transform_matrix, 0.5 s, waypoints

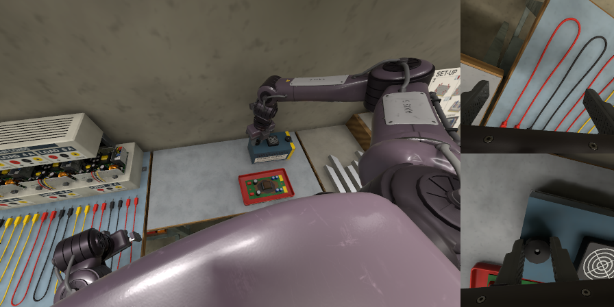R 490 -321 120, 4 0 -100, 7 -100 0, 28. L 278 289 133, 10 16 -98, -18 97 13, 110. Base. Camera 117 -29 748, 49 -21 -85, -39 -92 0
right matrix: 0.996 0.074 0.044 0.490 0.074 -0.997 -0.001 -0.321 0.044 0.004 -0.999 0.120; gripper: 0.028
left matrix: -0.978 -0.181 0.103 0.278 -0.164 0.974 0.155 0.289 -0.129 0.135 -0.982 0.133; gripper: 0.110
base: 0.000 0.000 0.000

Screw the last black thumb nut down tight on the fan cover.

right matrix: 0.571 -0.820 0.021 0.489 -0.820 -0.572 -0.038 -0.321 0.043 0.004 -0.999 0.119; gripper: 0.018
left matrix: -0.978 -0.181 0.103 0.278 -0.164 0.974 0.154 0.289 -0.128 0.134 -0.983 0.132
